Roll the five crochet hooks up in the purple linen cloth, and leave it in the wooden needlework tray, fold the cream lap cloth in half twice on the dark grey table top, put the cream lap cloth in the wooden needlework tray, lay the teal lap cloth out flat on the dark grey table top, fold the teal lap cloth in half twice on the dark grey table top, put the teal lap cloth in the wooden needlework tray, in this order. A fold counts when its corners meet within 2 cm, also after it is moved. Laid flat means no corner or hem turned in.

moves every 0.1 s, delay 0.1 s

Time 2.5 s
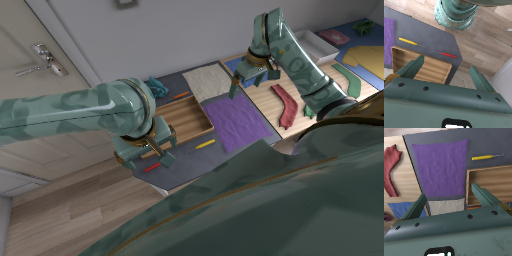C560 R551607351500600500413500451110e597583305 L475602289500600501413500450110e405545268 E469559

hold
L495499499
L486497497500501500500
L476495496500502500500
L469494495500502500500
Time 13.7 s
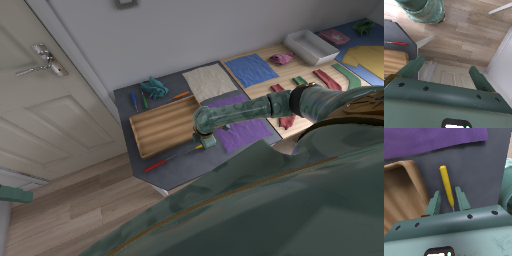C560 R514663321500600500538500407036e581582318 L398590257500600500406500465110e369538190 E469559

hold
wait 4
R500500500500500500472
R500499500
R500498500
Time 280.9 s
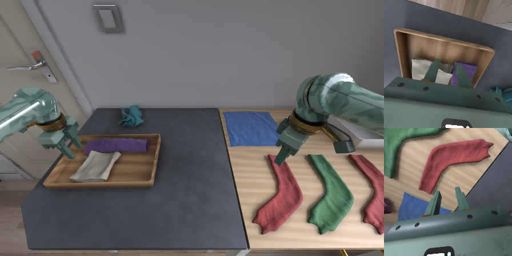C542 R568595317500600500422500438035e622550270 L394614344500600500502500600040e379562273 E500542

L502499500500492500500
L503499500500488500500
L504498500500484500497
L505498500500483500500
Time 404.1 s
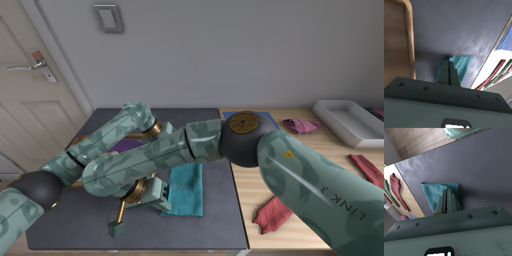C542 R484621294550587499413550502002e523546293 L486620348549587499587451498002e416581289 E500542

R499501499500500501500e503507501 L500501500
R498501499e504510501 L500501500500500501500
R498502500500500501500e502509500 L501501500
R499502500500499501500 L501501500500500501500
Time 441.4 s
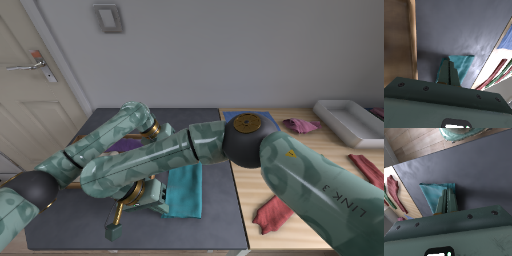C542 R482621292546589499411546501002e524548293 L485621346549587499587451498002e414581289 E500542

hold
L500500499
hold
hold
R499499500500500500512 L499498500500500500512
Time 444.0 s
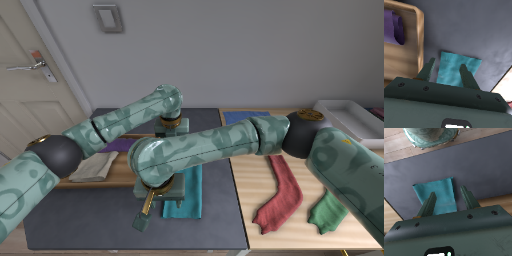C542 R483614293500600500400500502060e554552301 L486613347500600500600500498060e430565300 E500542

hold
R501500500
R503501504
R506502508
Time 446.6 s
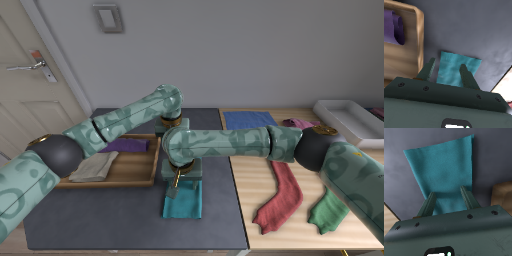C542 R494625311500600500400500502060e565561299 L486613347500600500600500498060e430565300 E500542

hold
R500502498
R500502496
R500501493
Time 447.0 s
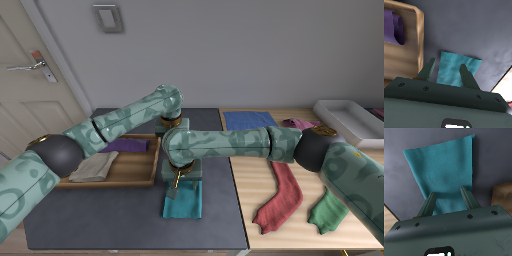C542 R494625311500600500400500502060e565561299 L486613347500600500600500498060e430565300 E500542

R500501491
R500501488
R500501486
R500501485
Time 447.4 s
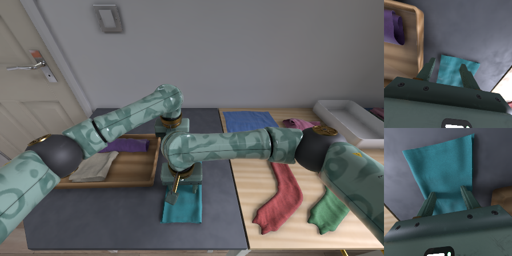C542 R494625307500600500400500502060e565561299 L486613347500600500600500498060e430565300 E500542

R500501485
R500501484
R500501484
R499501485
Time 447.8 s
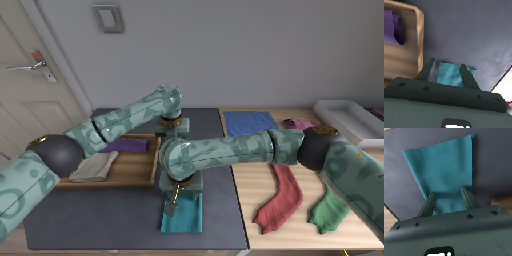C542 R494625301500600500400500502060e566560300 L486613347500600500600500498060e430565300 E500542

R499501485
R500501484
R500501485
R500501486
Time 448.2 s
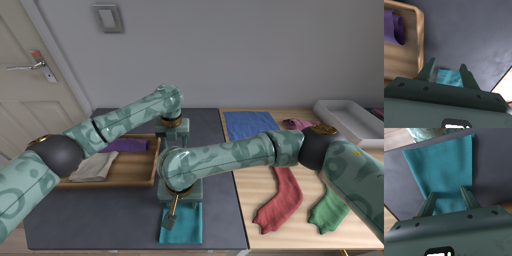C542 R494625295500600500400500502060e565560300 L486613347500600500600500498060e430565300 E500542

R500501487
R500501489
R500501492
R500501494
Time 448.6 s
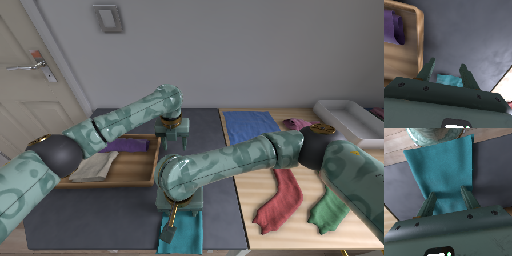C542 R494625290500600500400500502060e565560300 L486613347500600500600500498060e430565300 E500542

R500502496
hold
hold
R500497499
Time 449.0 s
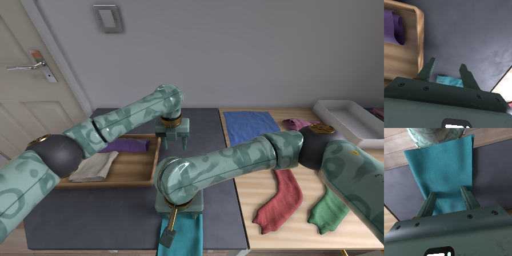C542 R494625289500600500400500502060e564560300 L486613347500600500600500498060e430565300 E500542

R500492499499499500500
R501487500500497500500
R503485501500495500500
R506485503500491500500
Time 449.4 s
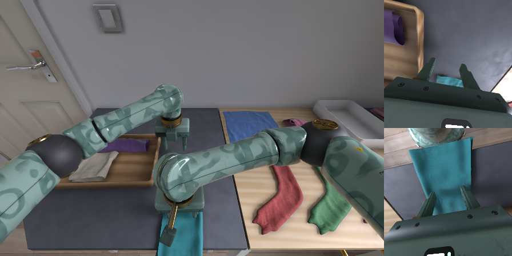C542 R494621289500600500400500499060e565557300 L486613347500600500600500498060e430565300 E500542

R508486505500488500500
R509487505500486500500
R509487506500485500500
R509488506500485499500
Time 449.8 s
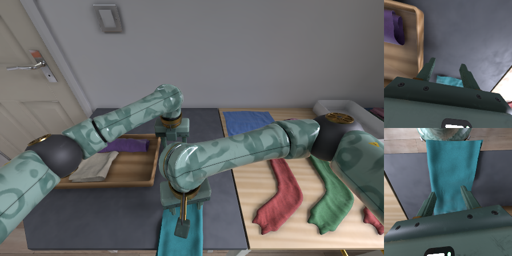C542 R498615291499600500402499481060e569554301 L486613347500600500600500498060e430565300 E500542

R509489506500486499500
R508490505500488500500e509499498
R506492504500491500500e507501498
R504496501
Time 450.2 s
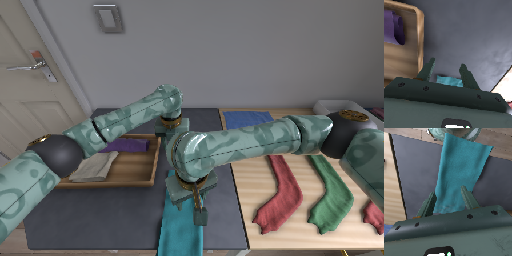C542 R501611294499600500408499462060e573552300 L486614347500600500600500498060e430565300 E500542

R501499500
hold
hold
R500499499500499500500 B499500500
B491502500
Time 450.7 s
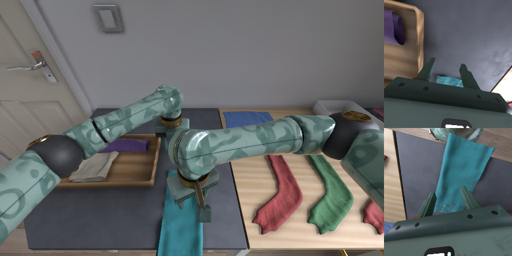C542 R502611294500600499408499460060e574552300 L486614347500600500600500498060e430565300 E500542

B477504500
B462507499
B452509499
B449510499
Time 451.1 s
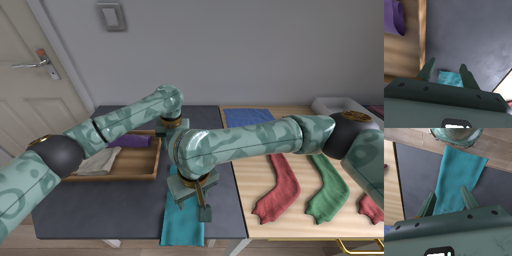C543 R502611294500600499409499459060e574552300 L486614347500600499600500498060e430565300 E500542

B453509499
B464507499
B478504499
hold
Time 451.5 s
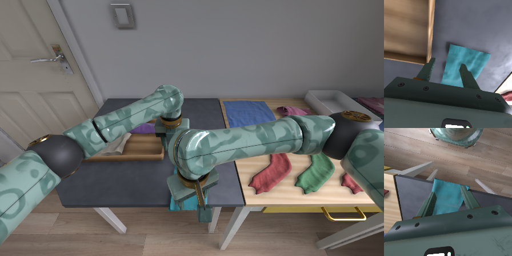C542 R502610294500600500409500459060e574552301 L486614347500600500600500498060e430565301 E500542

hold
hold
hold
hold
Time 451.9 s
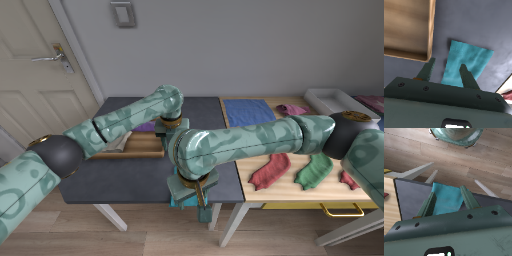C543 R502611294500600499409499459060e574552300 L486614347500600499600500498060e430565300 E500542

hold
hold
R502499500501497500500 L499498496501496500500
R504499500503494499500 L497496492502492499500
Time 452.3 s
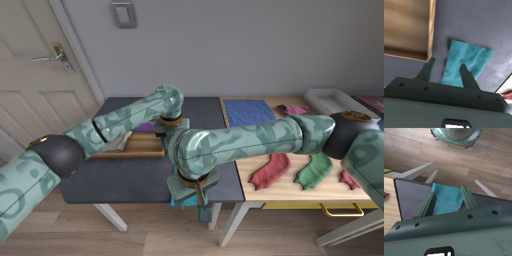C542 R502611294500600499409499459060e574552300 L486614347500600500600500498060e430565300 E500542

R506499501504491498500 L496495489503488499500
R507500501504490498500 L495496487503485499500
R508500502504489498500 L494495486504484498500
R508499502505488498500 L494494485504484498500
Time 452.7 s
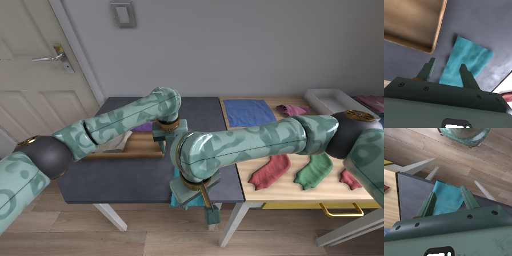C542 R504610295501600504414503448060e575552300 L484612343502600504599498515060e424565299 E500542

R508499501505487498500 L494494485504483498500
R508500501505488498500 L495494485503483499500
R508500502505488498500 L495495485503484499500
R508499502505488498500 L494495485504484499500
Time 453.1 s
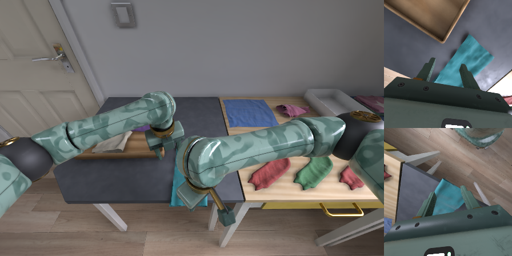C542 R508610296502599512425510434060e578552299 L482610337503599511592493539060e416563298 E500542

R508499501505488498500e507505497 L494495485504483498500
R508499502505488498500 L495494485504483498500
R508499502505488498500 L496496485504484498500
R507500502505488498500 L497498484504485497500
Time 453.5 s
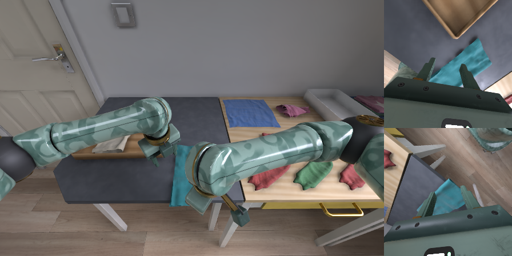C542 R511610296502598519439517422060e581554298 L479608331502598518579487560060e410561296 E500542

R506500501505489498500 L501501482505485496500
R505500501506489497500 L504504481506485495500
R504502501506489496500 L506505481506485494500
R501503501507490496500 L506506481507486494500
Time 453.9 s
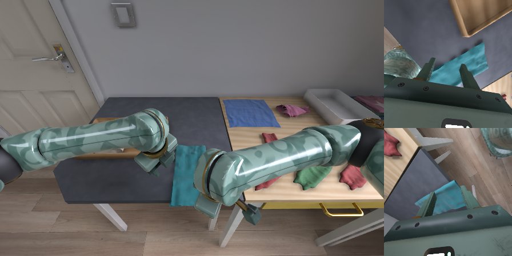C542 R514611297501596529456526414060e584555297 L480609322503596528560476576060e406562294 E500542

R499504501508490496500 L506506481507486494500
R498505501508490496500 L506506479507486494500
R498505501508491495500e492508501 L506506480507486494500
R498504501508491495500 L506507481507485495500
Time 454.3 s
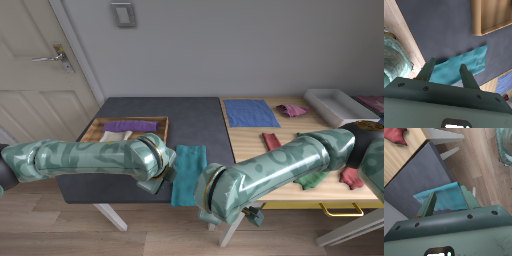C542 R514613298502592539472538412060e581557298 L482611314505592539540462583060e407565294 E500542

R497505501508491495500 L506507480507485495500
R497505501508491495500 L506506480507486494503e513512501
R498505501508491496500 L505505480507486494500e515513501
R498504501507491496500 L505505482507486495500
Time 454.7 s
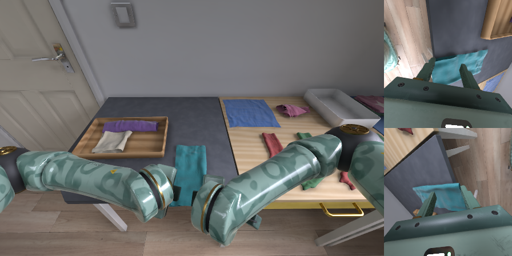C542 R513615299503587550487550414060e578560298 L484614306504586550518450585063e412569294 E500542

R498503500506492496500 L505505485506489495500
R498502500505494497500 L503504488504491496500
R498501500503497499500 L501501493502495498500
hold
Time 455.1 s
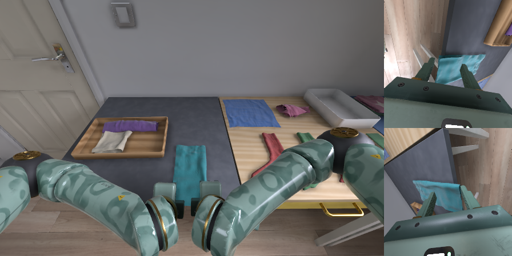C542 R512616299501582557498557418060e576561298 L486616300502582557502443582063e417572295 E500542

hold
L500500500
R500500499500500500507
R500501499 L500500501
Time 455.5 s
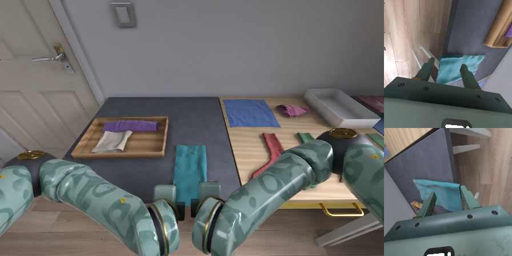C542 R512617299501582557499557418060e576561298 L486616300501582557501443582063e418572295 E500542

R500502499500500500507 L500501503500500500504
R500503500 L500502504
R500503501500500499500 L500502504500499500504
R500503502 L500502505
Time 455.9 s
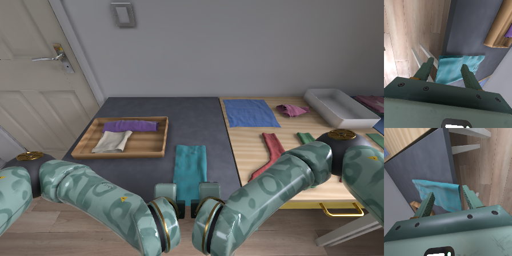C542 R512618299501582557499557418068e576562298 L486616301501582557501443582068e417572295 E500542

R500503502 L500503504
R500504502 L500504503
R500504502 L500504503
R500503502 L500504503
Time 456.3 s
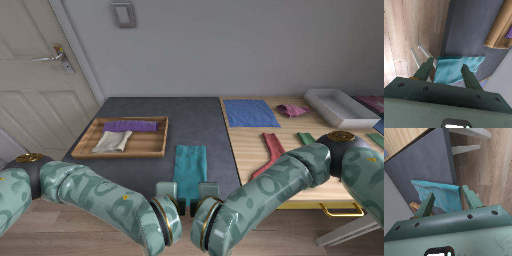C542 R512619300501582557499557418068e576563297 L486618303501582557501443582068e417573294 E500542

R500503502 L500504503
R500503502 L500504503
R501503502 L500504503
R501503503 L500504503
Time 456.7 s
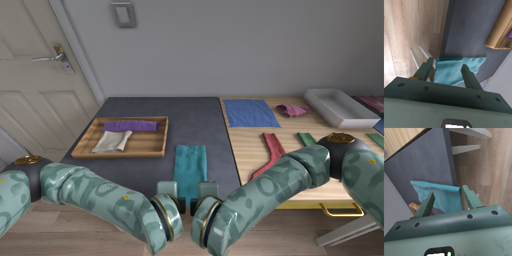C542 R512621301501582557499557418068e577564297 L486620304501582557501443582068e416574293 E500542

R500503503 L500504502
R500503502 L500504502
R500504502 L500504503
R500504502 L500504503
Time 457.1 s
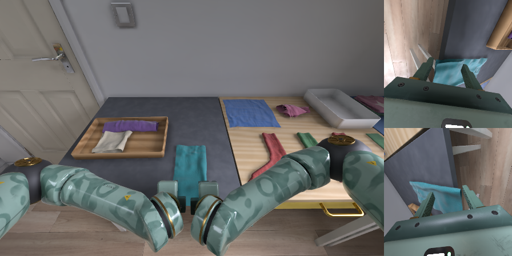C542 R512623303501582557499557418068e578565296 L486622306500582557501443582068e415575293 E500542

R500503502 L500504503
R500503502 L500504503
R500503502 L500504503
R500503502 L500504503
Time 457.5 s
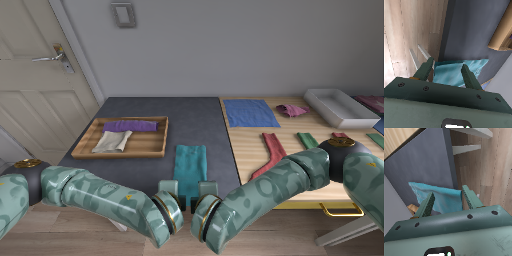C542 R512624304501582557499557418068e578566296 L486624307500582557501443582068e415576292 E500542

R500503502 L500504502
R500503502 L500504502
R500502502 L500503502
R500501501 L500502501
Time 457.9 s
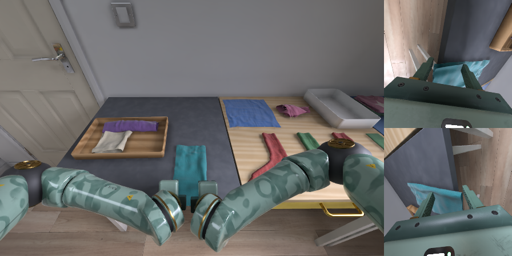C542 R512626305501582557499557418068e578567296 L486626309500582557501443582068e415576292 E500542

hold
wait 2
R500499500 L500498500
R500498500 L500497500
R500496501 L500496501501501500500
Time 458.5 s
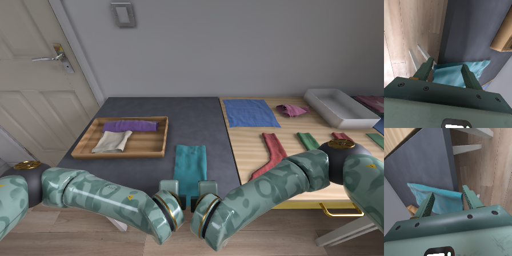C542 R512626305501582557499557418068e578567295 L486626309500582557501443582068e415576292 E500542

R500495501 L500495501
R499495501 L500494501
R500495501 L501494501
R500494501 L500494500
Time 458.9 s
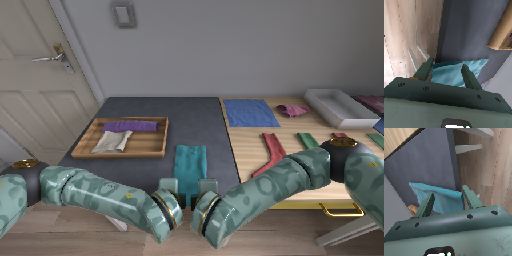C542 R512624305501582557499557418068e579566296 L486624309501582558502442582068e414575292 E500542

R500494501 L500494500
R499494500 L500494501
R500495500 L500494501
R500495501 L500494501
